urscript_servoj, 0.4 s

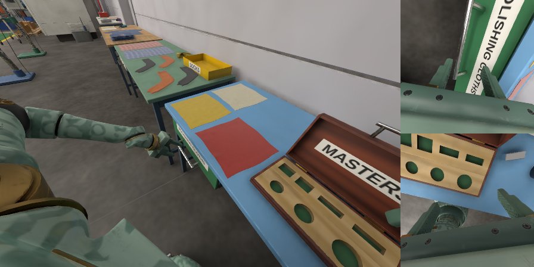R joints 123 63 -84 128 -115 128 -158, 397 -260 1006, 0 0 -100, 0 -100 0, 110. L joints 86 83 -111 117 -141 21 -63, 483 345 736, 57 -32 -76, 67 -36 65, 55. Torso joints 212. Base. Head 30 45. Camera 194 41 1247, 61 35 -71, 50 -87 0
servoj([2.1400, 1.1068, -1.4731, 2.2381, -2.0068, 2.2260, -2.7573]) # right
rq_move(0) # right
servoj([1.5046, 1.4403, -1.9362, 2.0348, -2.4652, 0.3729, -1.0959]) # left
rq_move(127) # left
set_torso([0.212])
set_base([0.000, 0.000, 0.0000])
set_head([0.5252, 0.7841])

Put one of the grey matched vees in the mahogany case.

servoj([2.1405, 1.1078, -1.4725, 2.2394, -2.0063, 2.2264, -2.7570]) # right
servoj([1.3456, 1.3106, -1.8609, 1.8816, -2.6566, 0.2967, -0.8838]) # left
rq_move(181) # left
